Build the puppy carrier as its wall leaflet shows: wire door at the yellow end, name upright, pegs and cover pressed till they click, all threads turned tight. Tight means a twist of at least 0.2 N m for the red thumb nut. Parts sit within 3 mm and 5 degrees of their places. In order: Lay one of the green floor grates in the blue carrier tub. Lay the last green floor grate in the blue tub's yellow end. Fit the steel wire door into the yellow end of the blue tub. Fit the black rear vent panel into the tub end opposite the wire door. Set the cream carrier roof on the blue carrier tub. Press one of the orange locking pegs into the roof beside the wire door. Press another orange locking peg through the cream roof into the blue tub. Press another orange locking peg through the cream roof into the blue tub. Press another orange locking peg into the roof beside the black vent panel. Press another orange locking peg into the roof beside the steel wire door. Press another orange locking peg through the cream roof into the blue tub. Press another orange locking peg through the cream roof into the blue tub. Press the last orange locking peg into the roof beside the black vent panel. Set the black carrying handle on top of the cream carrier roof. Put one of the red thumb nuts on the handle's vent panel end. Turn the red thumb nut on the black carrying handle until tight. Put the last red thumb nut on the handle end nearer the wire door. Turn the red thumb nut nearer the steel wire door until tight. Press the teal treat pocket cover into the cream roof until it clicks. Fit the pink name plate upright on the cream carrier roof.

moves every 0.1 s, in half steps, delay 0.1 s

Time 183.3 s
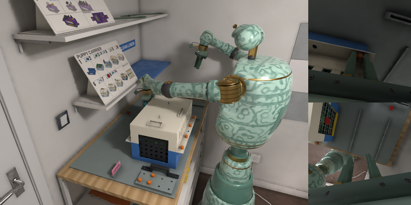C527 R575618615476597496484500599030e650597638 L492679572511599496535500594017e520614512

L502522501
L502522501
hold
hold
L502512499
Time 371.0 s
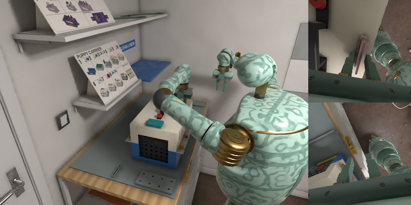C527 R604636554501600500585499448030e672605553 L538642511500600502594500465026e510593443

L507418498500500500516
L514414494
L522416490500500500506
L519434491
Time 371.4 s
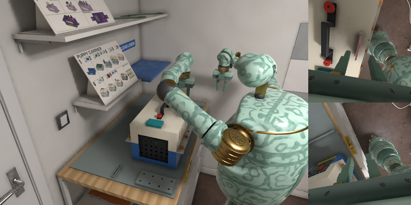C527 R604636554501600500585499448030e672605553 L540624510500600502594500465050e515581442

L514456494
L505480497
hold
hold
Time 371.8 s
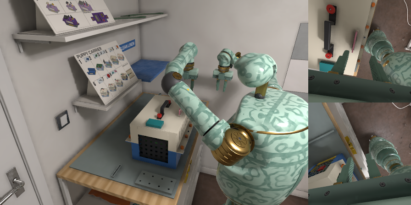C527 R604636554501600500585499448030e672605553 L542616509500600501594500465050e518577441

hold
hold
hold
hold
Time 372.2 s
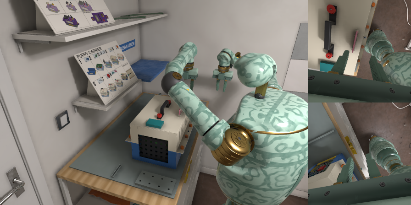C527 R604636554501600500585499448030e672605553 L542616509500600501594500465050e518578441

hold
hold
hold
hold
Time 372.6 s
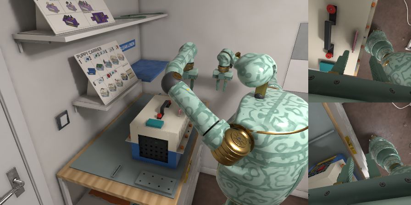C527 R604636554501600500585499448030e672605553 L542616509500600501594500465050e518578441

done
